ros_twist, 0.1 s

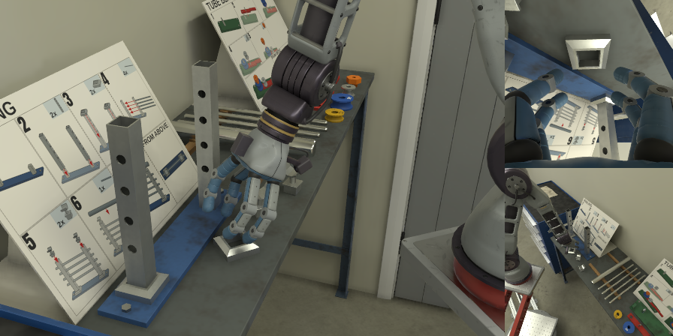R 608 -250 59, 50 5 -87, -11 99 0, 63, tips 18 -39 147, 18 39 147, -18 39 147, -18 -39 147. Base. Camera 819 445 539, -30 -83 -47, -94 34 0

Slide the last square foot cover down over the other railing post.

twist: {linear: {x: -0.002, y: 0.000, z: -0.040}, angular: {x: 0.00, y: 0.00, z: 0.00}}
gripper: {position: 0.063}
thumb: {thumb_x: 0.000, thumb_y: 0.000, thumb_z: 0.000}
index: {index_x: 0.000, index_y: 0.000, index_z: 0.000}
middle: {middle_x: 0.000, middle_y: 0.000, middle_z: 0.000}
ring: {ring_x: 0.000, ring_y: 0.000, ring_z: 0.000}
cmd_vel: {linear: {x: 0.000, y: 0.000}, angular: {z: 0.00}}
